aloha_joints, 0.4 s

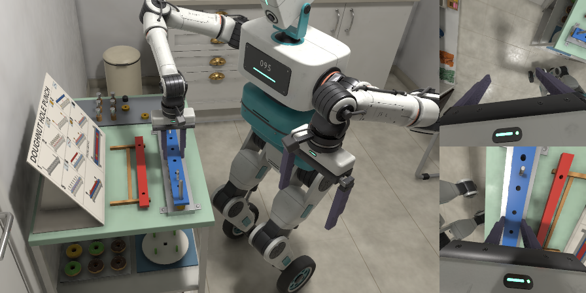R joints 110 23 -116 103 -75 69 9, 430 -82 55, 0 0 -100, 90 -44 0, 44. L joints 148 59 -130 80 114 -108 14, 430 449 300, 0 0 -100, 0 -100 0, 128. Torso joints 298. Base. Camera 998 816 972, -50 -59 -64, -79 61 6
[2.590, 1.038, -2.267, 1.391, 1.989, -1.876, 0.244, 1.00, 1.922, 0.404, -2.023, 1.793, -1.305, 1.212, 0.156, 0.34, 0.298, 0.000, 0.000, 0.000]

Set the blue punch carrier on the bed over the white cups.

[2.590, 1.038, -2.267, 1.391, 1.989, -1.876, 0.244, 1.00, 1.922, 0.403, -2.023, 1.793, -1.306, 1.212, 0.158, 0.43, 0.298, 0.000, 0.000, 0.000]
